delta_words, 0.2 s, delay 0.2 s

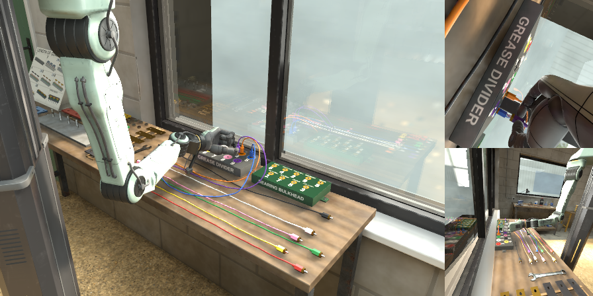R 64 654 1350, 97 24 -1, 1 0 100, 1, tips 22 40 129, 25 67 131, 8 55 75, -14 52 67. Base. Camera 742, 0 44 90, 100 0 0

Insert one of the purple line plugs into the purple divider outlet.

R down 12 away 1 tipright 1 close 1t501510496i502490494m500500500r500500500 B500500500
